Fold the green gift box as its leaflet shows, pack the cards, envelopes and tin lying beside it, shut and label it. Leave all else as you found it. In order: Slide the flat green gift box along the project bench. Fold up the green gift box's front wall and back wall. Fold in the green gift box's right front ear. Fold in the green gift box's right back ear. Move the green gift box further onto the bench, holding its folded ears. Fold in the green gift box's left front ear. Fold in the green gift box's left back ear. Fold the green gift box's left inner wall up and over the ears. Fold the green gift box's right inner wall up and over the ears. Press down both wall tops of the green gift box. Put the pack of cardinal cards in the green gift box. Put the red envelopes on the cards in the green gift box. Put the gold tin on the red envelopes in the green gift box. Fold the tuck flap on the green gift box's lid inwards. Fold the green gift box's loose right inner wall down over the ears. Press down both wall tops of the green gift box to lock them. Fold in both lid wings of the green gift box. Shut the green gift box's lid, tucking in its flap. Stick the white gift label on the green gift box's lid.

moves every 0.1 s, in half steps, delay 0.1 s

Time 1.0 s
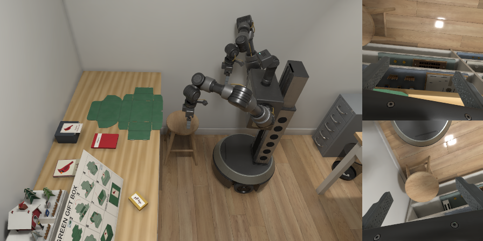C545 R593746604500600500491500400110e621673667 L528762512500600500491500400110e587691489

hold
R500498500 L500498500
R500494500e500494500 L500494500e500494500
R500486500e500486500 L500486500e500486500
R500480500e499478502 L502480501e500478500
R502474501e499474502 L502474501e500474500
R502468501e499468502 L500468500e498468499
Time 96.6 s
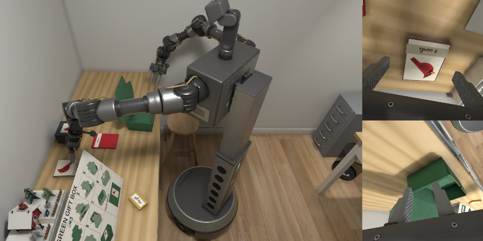C545 R469757596473582449588500453035e542663626 L375768448481596481509483402110e423667424

R501498498
L494504498
R499500502 L477524490
L455544482
L445554478e503558540
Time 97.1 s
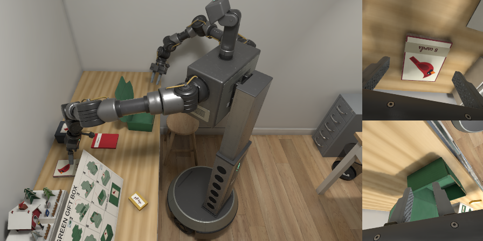C545 R469757596473582449588500453035e542663626 L370773445481596481509483402110e423671428

L446554479
L466548484
L485536492502502501500
L498530496
L501528493
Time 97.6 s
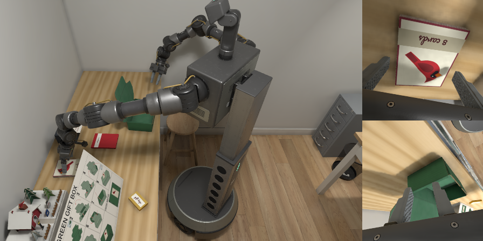C545 R468757596473582449588500453035e542663626 L363785442481597482509483402110e424682436

L501518490
L502508486
L501502487504500501500
L501504493509500502500
L501506493511500502500
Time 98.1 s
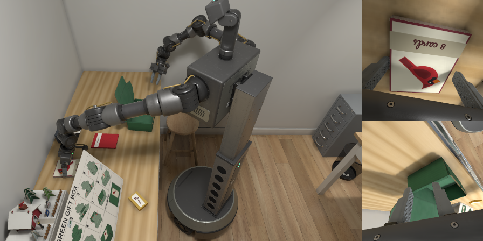C545 R469757596473582449588500453035e542663626 L363788439481597484509485401110e425685435

L501508496513500501500
L501510496516500500500
L501510498517500502500
L498504499513500501500
L500500500504500501497
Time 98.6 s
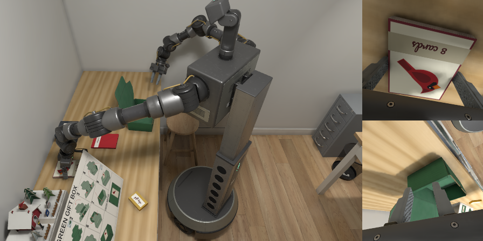C545 R469757595473582449588500453035e542663626 L363790438479598498509500400110e426686426

hold
L500500500500500500497
hold
hold
hold
hold
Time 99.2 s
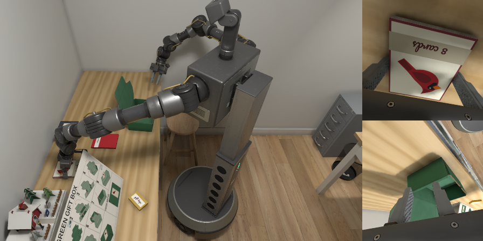C545 R469757596473582449588500453035e542663626 L363790438479598498509500400107e426686426

hold
L502496501
L505472504500504500500
L509444508500510500500
L524412518500524500500e498428442
L540394533500538500500e507414432
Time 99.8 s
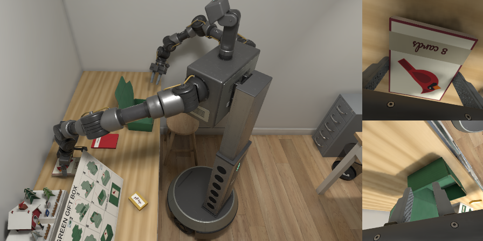C545 R468757596473582449588500453035e542663626 L365780441479598500500500400107e426676418

L564410551500544500500e510432440
L584440568500546500500e511456457
L597468577501546498500e509478471
L603486580501546498500e505488486
L612498572498546499500e501494496
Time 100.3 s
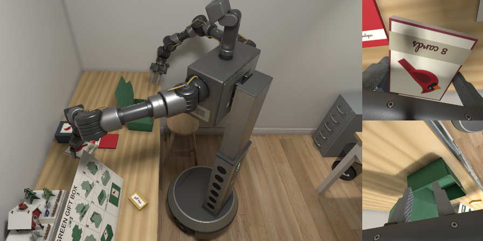C545 R469757596473582449588500453035e542663626 L385765456480598508463500407107e428666408

L619500562498544499500
L622500549501544498500
L629500539501546498500
L629500529501546498500
L629500523501544498500e499506507
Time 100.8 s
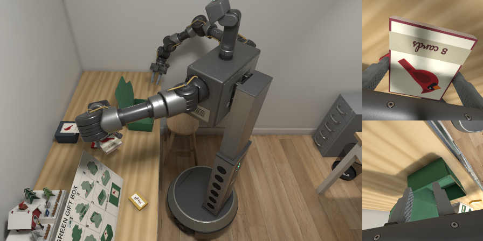C545 R469757595473582449588500453035e542663626 L420765471485598516425499434107e429667406

L632500523500544497500e491506522
L631500527498544499500
L624500540498544499500
L613500557501544498500
L586500584501544498500e473518631
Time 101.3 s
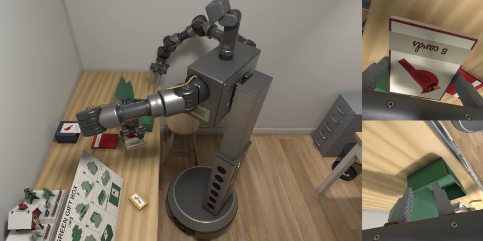C545 R469757595473582449588500453035e542663626 L454765480493598520405500469107e424671421

L554500609500546500500e477506647
L513498621498544499500
L488498623498540499500
L480498608500526500500
L482500590
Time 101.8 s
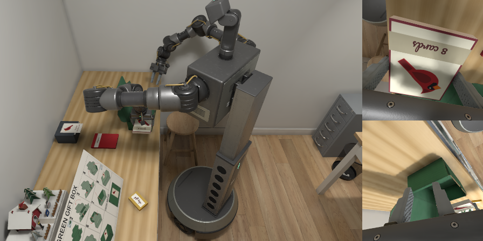C545 R469757596473582449588500453035e542663626 L458765511501598520400500506107e422671453

L486500586
L488500583e511498566
L488500586e514494569
L487502587e517500566
L487502584e520502563
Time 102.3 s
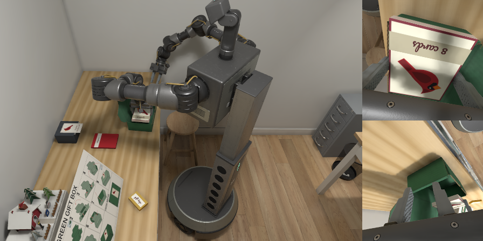C545 R469757596473582449588500453035e542663626 L455766532501598520400500506107e424671469

L488502577e522500562
L492500549
hold
L500498500
hold
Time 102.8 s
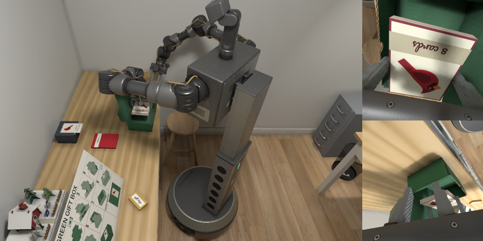C545 R469757596473582449588500453035e542663626 L453766545501598520400500506107e428671481

hold
hold
L504508498
L507522492
L505540494
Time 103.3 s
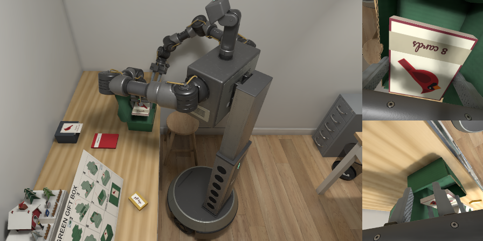C545 R469757596473582449588500453035e542663626 L453769544501598521400500506107e429673481

L501556496
L501562498
L500562500
L500554500e510532504
L501544498e510528504
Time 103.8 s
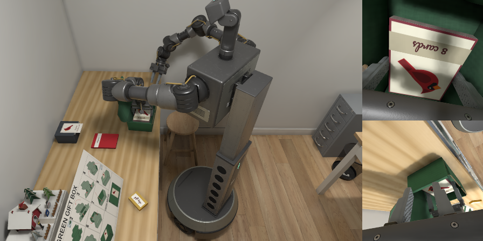C545 R469757596473582449588500453035e542663626 L453785544501598520400500506107e431684482

L501530498e507520501
L501522498e506514502
L500510500
L500502500500500500503
L500500500
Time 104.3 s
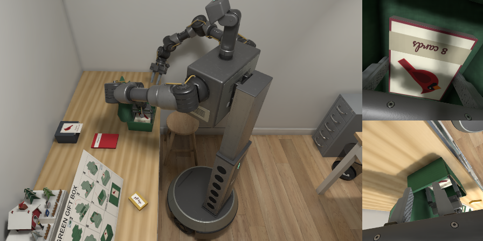C545 R469757596473582449588500453035e542663626 L454790544501598520400500506107e433687482

hold
hold
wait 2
L500496500
L500480500
L500460500
